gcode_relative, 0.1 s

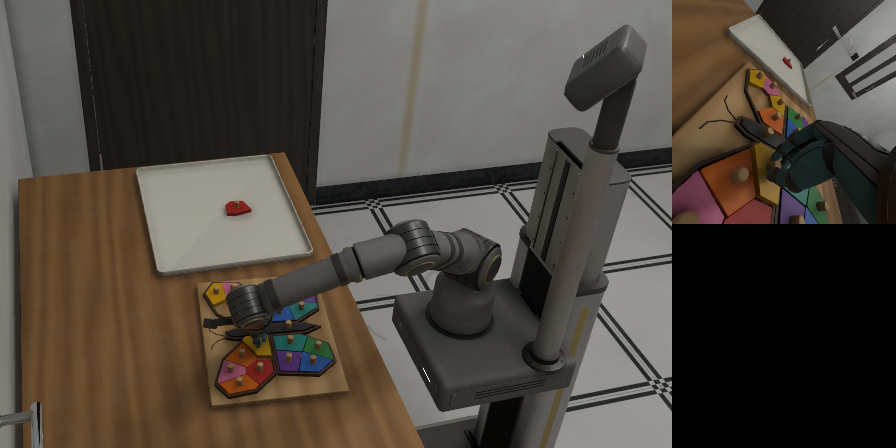R 506 8 846, -8 -1 -100, -44 -90 4, 5, tips 13 28 104, 20 47 106, 6 45 106. Base. Camera 809 1239 2053, -28 -76 -59, -95 29 6

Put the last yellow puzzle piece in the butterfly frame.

G91 G1 X0.5 Y0.2 Z-1.6 A0.0 B0.0 C0.0 S0.0
